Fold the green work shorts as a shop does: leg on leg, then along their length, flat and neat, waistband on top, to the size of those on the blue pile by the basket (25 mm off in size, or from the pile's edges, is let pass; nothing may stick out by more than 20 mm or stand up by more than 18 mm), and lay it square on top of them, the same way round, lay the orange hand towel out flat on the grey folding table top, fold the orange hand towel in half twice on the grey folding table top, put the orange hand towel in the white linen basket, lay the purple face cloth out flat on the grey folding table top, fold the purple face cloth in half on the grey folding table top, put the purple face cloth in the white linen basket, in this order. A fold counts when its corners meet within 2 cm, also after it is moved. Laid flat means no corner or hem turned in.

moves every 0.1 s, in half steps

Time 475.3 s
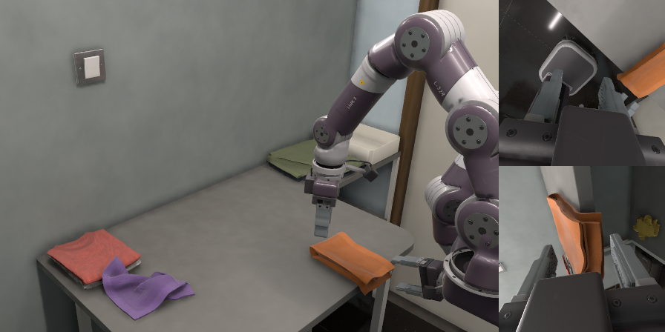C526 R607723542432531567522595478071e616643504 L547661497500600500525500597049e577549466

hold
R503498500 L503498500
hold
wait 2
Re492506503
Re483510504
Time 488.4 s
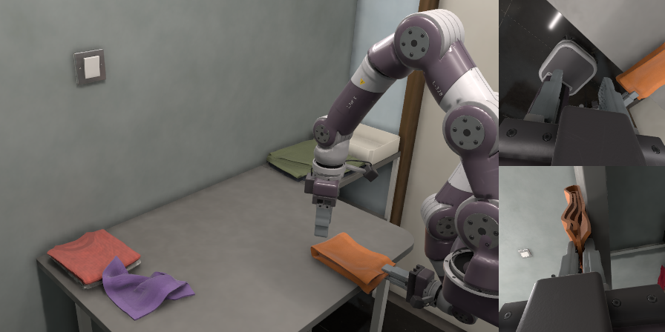C526 R599723546428506570504600496009e617656508 L547660497500600500525500597049e577548466

R493474508497500497500
R491468511497500497500
R492466512497500497500
R491464513495500496500
R488466514495502496500
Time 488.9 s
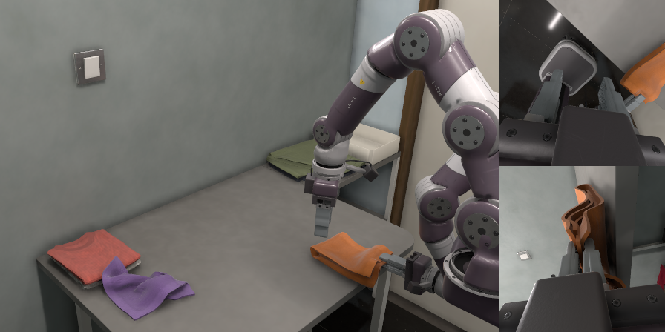C526 R597715549428510569507600493009e613647513 L547661497500600500525500597049e577548466

R488466514495502496500
R490466515497500497500
R488466516497500497500
R488468516497500497500
R488468516
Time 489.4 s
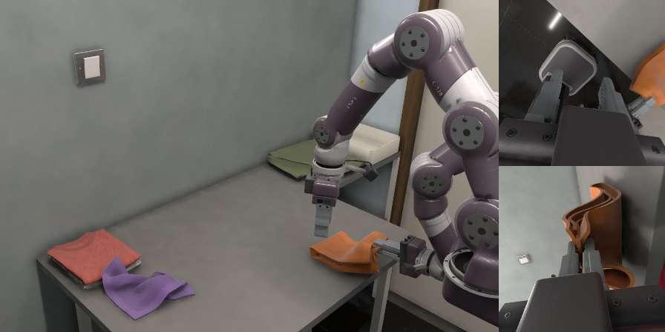C526 R593706553429514569510599490009e610635520 L547661497500600500525500597049e577548466

R487466515
R487466515
R488468516
R487470518
R487470518
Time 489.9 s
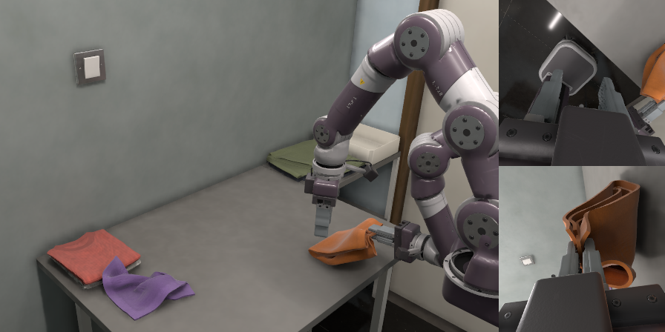C526 R589698558429514569510599490009e609626525 L547661497500600500525500597049e577548466

R487468518
R486468517
R487468518
R488468516498500499500
R488468516
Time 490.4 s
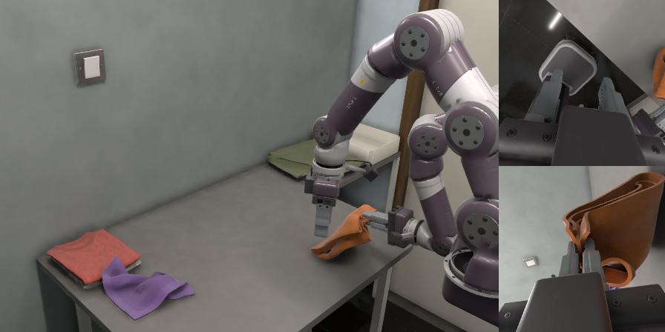C526 R585689563429514569510599490009e610616530 L547661497500600500525500597049e577548466

R486468517
R486468517
R487468518
R488468516
R488468516
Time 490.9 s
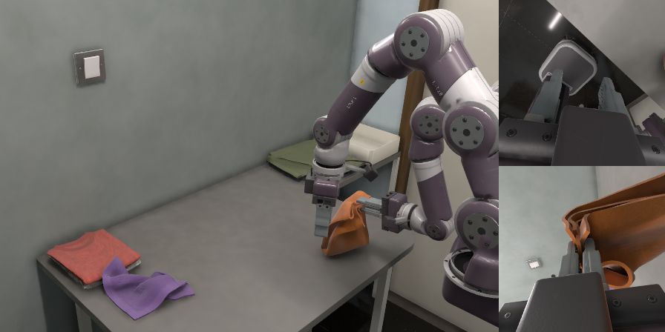C526 R581681568429514569510599490009e611606533 L547661497500600500525500597049e577548466

R488468516
R487466515
R488466514e501464508 Le499502502
R491466513
R493466515
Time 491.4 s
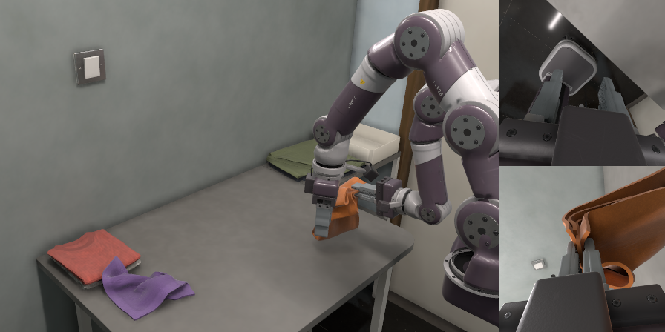C526 R578673572429514569511599490009e612596535 L547660497500600500525500597049e577548466

R493464515
R494462513
R494464513
R495464515
R498462514
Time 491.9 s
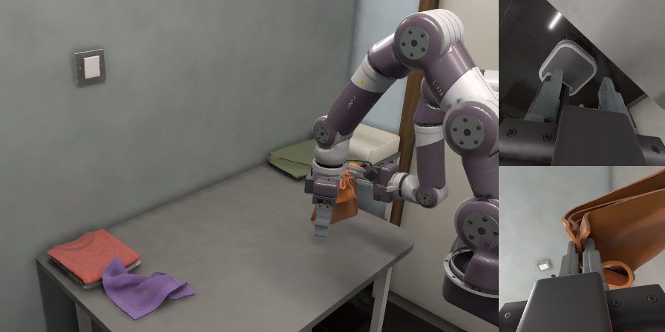C526 R575663576429514569510599491009e616587537 L547660497500600500525500597049e577548466

R500462513
R501464511
R502466513499502502500
R504470511
R505476507
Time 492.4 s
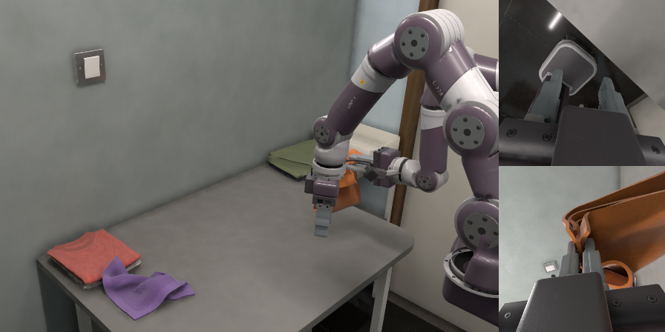C526 R575654580429514569510599490009e620578537 L547660497500600500525500597049e577548466

R506482505
R505490504498500499500
hold
R501498498
hold
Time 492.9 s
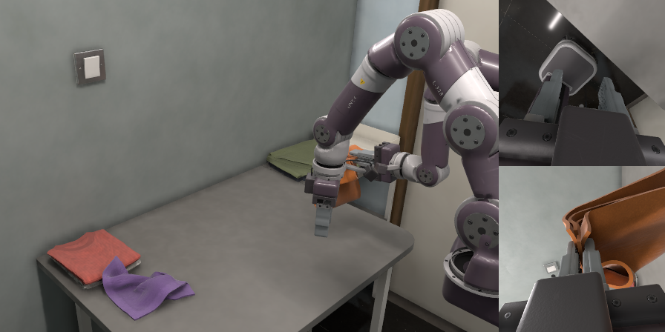C526 R576652581430514569510599490009e622575537 L547660497500600500525500597049e577548466

hold
hold
hold
hold
hold
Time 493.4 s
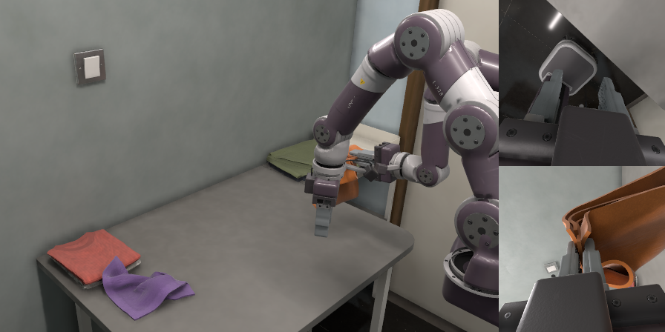C526 R576652581429514569510599490009e622575537 L547660497500600500525500597049e577548466

B500498500
B502493500
B503486500
B505479500
B507471500
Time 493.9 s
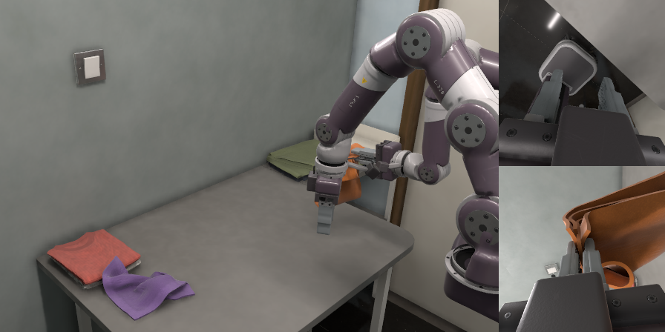C526 R578652585430514570510599490009e624575542 L549661501500600500525500597049e580548470

B509465499
B510459499
B511453499
B512448500
B513443500
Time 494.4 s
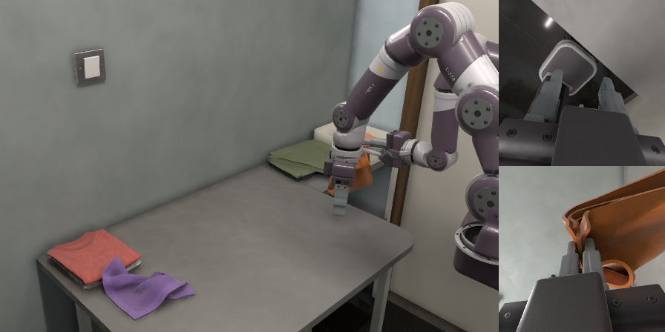C526 R591652606430514570510599490009e637575562 L562661522500600500525500597049e592548491

B514439499
B515436499
B516433499
B517431499
B517429499
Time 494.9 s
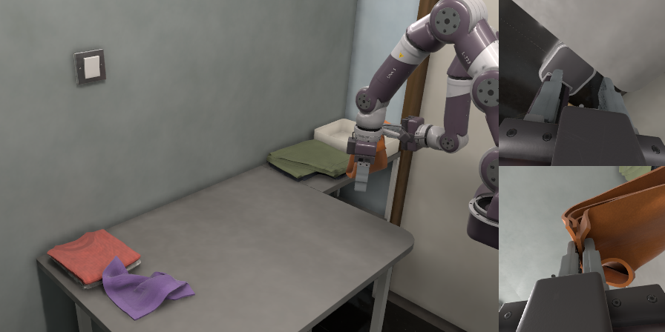C526 R610652637430514570510599490009e656575593 L581661553500600500525500597049e610548522

B517429500
B517429500
B517430499
B516432499
B515435499
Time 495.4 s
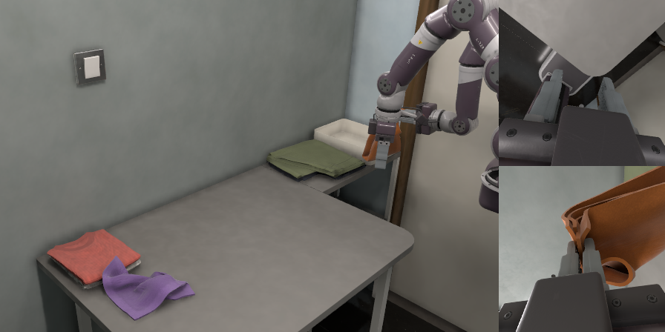C526 R631652670430514570510599490009e676575626 L601660587500600500525500597049e631548555

B515437499
B514441499
B513445499
B512450500
B511456500
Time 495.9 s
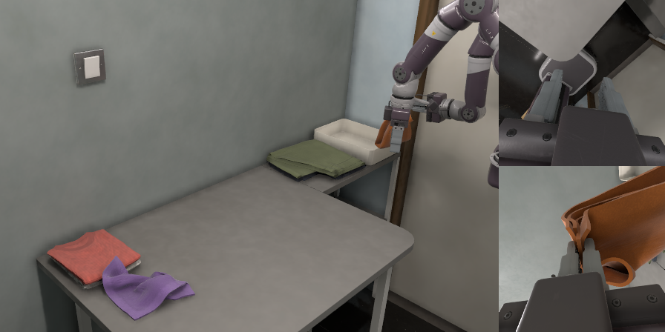C526 R648652698430514570510599490009e693575653 L618660615500600499526501597049e647548582

B509462500
B507468499
B506475499
B504482500
B502489500
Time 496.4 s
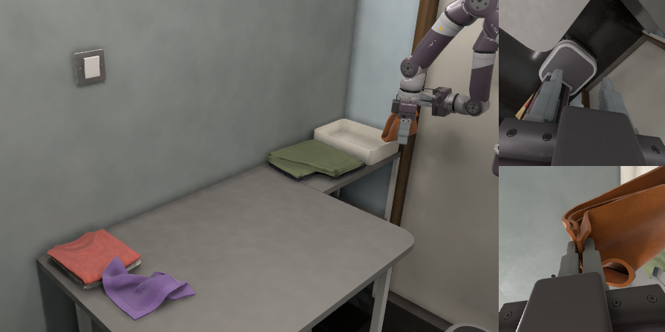C526 R657652712430514570510599490009e702575667 L627660629500600499526501597049e656548596

B502496500
B508499500
B518499500
B530498500
B541497500
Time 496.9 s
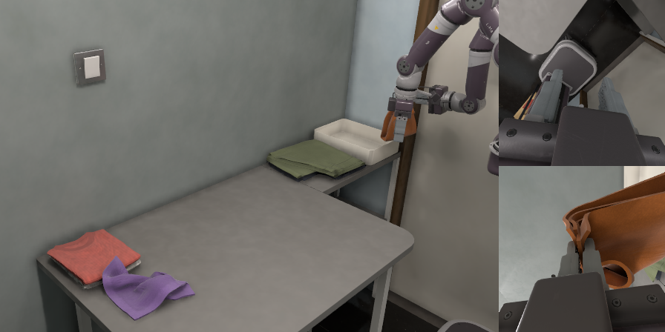C526 R653651716430514570510599490009e698575673 L623660633500600500526500597049e652548603

B549496500
B555495500
R500500500 B559495499
B559496499
B557496500
